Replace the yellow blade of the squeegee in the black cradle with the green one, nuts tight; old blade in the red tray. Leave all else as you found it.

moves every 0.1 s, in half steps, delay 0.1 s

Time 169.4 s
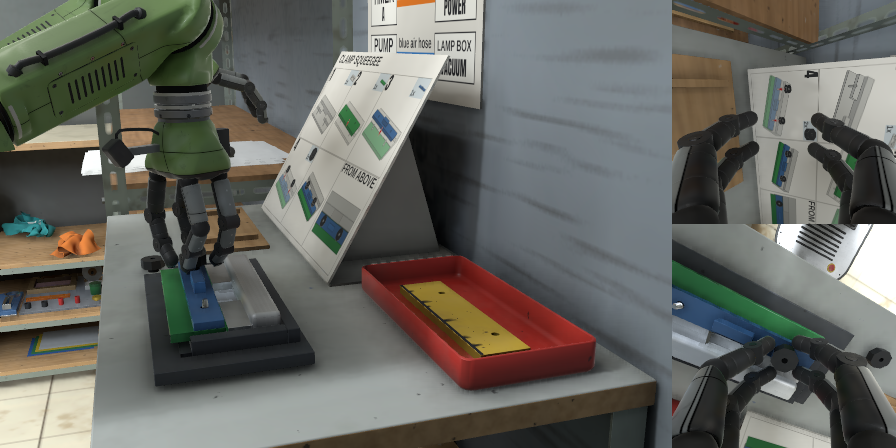C514 R461556440500600501423500564016t518484647i518516647m482517646r482484647e406513389 L464532527561571534571432515055t518535646i518465647m482465646r482535647e363517471

R498498500500392500500
R498498498500392500500
R498498498500392498500
R498500500500392498500
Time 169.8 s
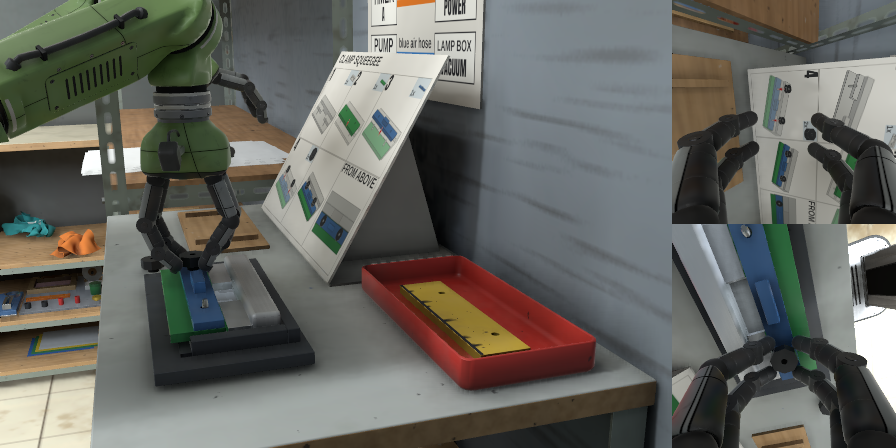C514 R461556440500600500401500486016t518484647i518516647m482517646r482484647e405510389 L464532527561571534571432515055t518535646i518465647m482465646r482535647e363517471

R498500500500392500500
R498498498500392500500
R498498498500392498500
R498498498500394498500
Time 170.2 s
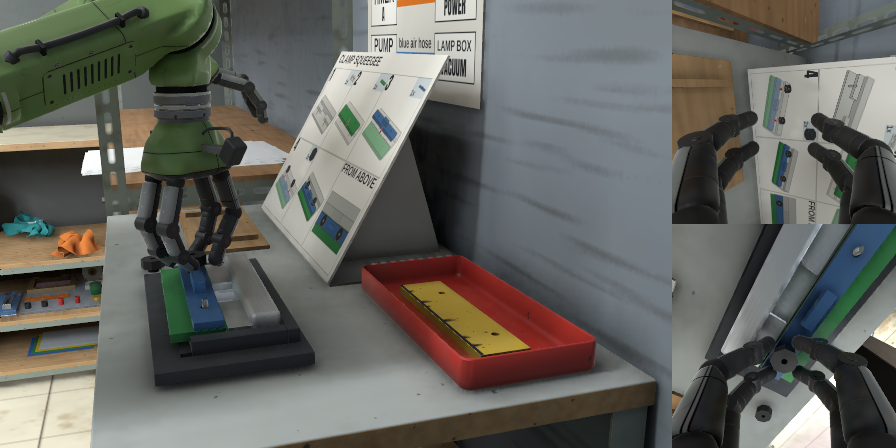C514 R461556440500600500444500417016t518484647i518516647m482517646r482484647e405506388 L464532527561571534571432515055t518535646i518465647m482465646r482535647e363517471

R498498500500392500500
R498500500500392500500
R500498498500392500500
R498498498500400500500
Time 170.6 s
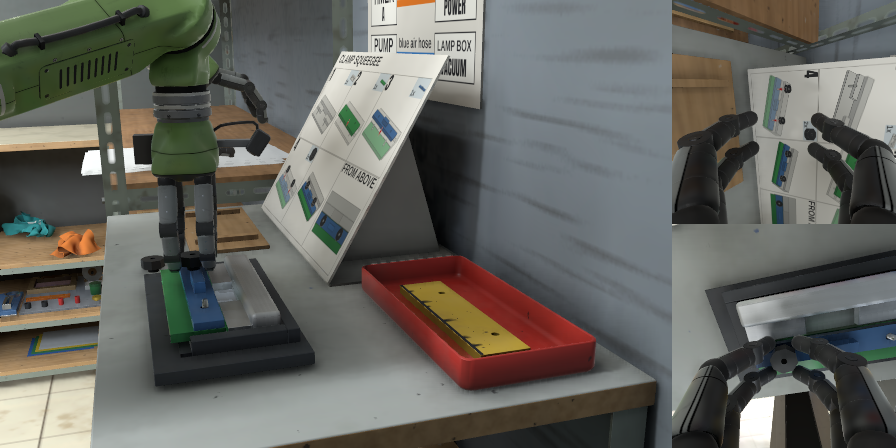C514 R461556440500600500522500402016t518484647i518516647m482517646r482484647e404503388 L464532527561571534571432515055t518535646i518465647m482465646r482535647e363517471

R498498500500438498500
hold
R498500498500496500500
hold
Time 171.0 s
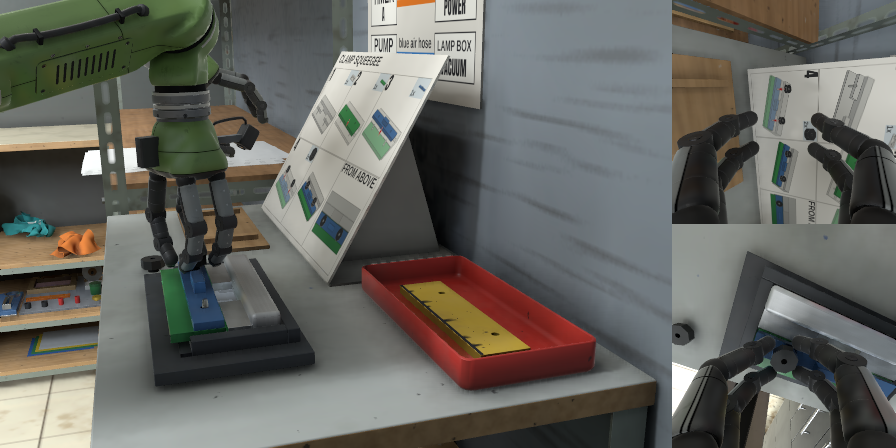C514 R461556440501600500565500424016t518484647i518516647m482517646r482484647e404501388 L464532527561571534571432515055t518535646i518465647m482465646r482535647e363517471

hold
R498498498500502500500t500503500i500496500m500498500r500503500
R498498498500504500500t500505500i500494500m500495500r500505500
Rt500505500r500505500
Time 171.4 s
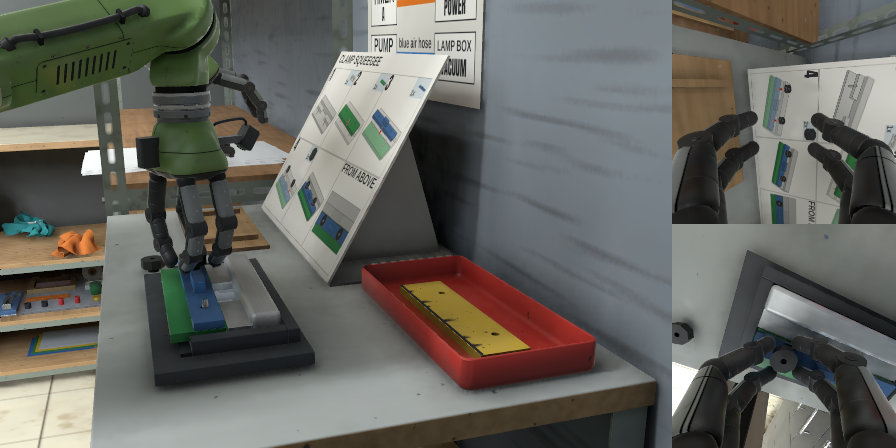C514 R461556440500600500565500424015t518485647i518515647m482516646r482484647e404501388 L464532527561571534571432515055t518535646i518465647m482465646r482535647e363517471

R498498500500504500500t500505500i500494500m500495500r500505500
R498496500500504500500t500505500i500494500m500495500r500505500
R498498498500506500500t500506500i500493499m500495500r500506500
R498500498500520500500t500506499m500495500r500507499
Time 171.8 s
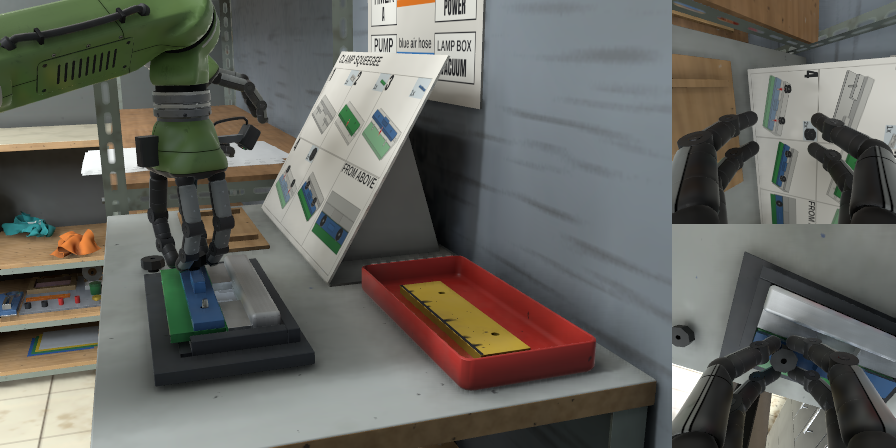C514 R461556440500600500563500422004t518490647i518510648m482511647r482489647e404501388 L464532527561571534571432515055t518535646i518465647m482465646r482535647e363517471

R498500498500538500500t500505499m500494500
R498502498500566500500t500508496i500488495m500490496r500511495
R500502498502592500500t500514493i500478489m500481490r500520490
R500500498500606500500t500520490i500471484m500474485r500527485
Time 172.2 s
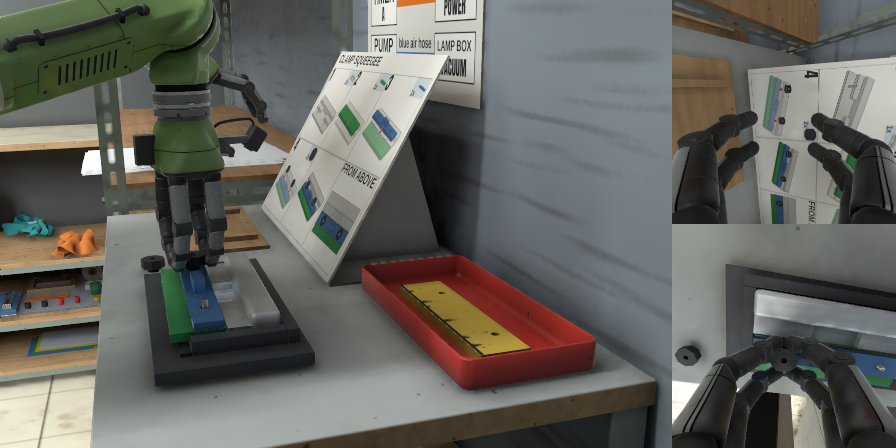C514 R461556440500600500537500407000t519493647i518508648m482508648r482492648e404503388 L464532527561571534571432515055t518535646i518465647m482465646r482535647e363517471

R500498498500608500500i500473485m500476486
R498498500500608500500
R498498500500606500500
R498498500500606500500
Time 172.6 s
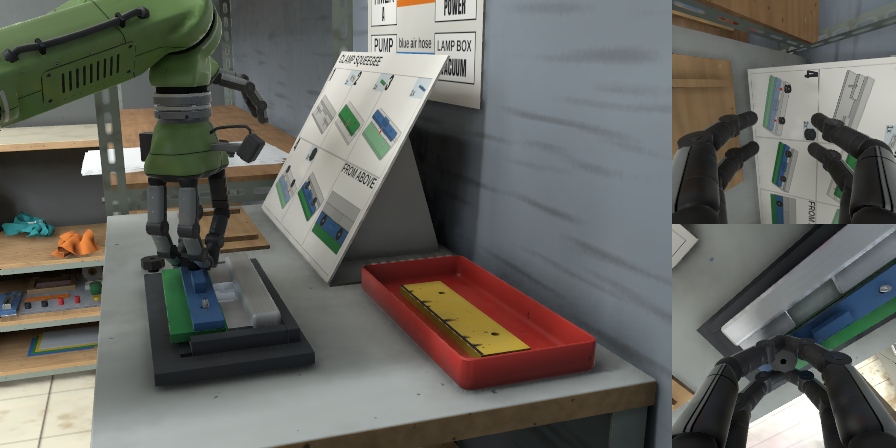C514 R461556440500600500458500409000t520496646i518504646m482505646r482496646e405506388 L464533527561571534571432515055t518535646i518465647m482465646r482535647e363517471

R498498500500608500500
R498498500500606500500
R498498498500606500500
R498498498500608500500
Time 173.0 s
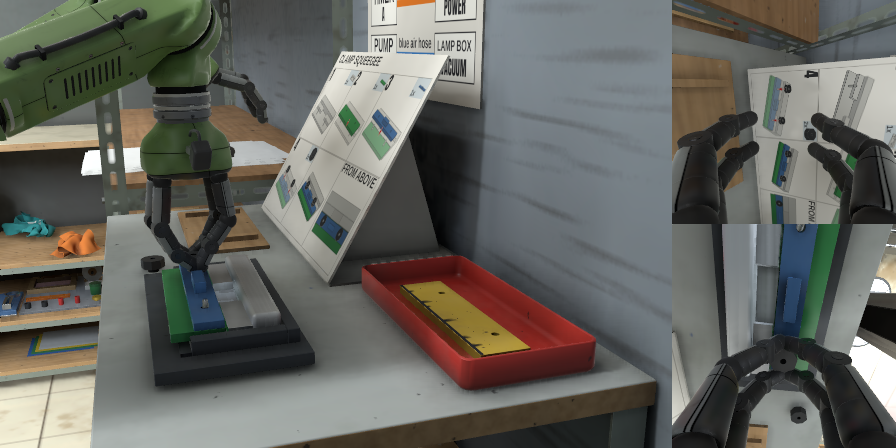C514 R461556440500600500405500469000t520496646i518504647m482505646r482496646e405510389 L464532527561571534571432515055t518535646i518465647m482465646r482535647e363517471

R498498498500608500500
R498498498502608500500
R498498498502606500500
R498498498500606500500
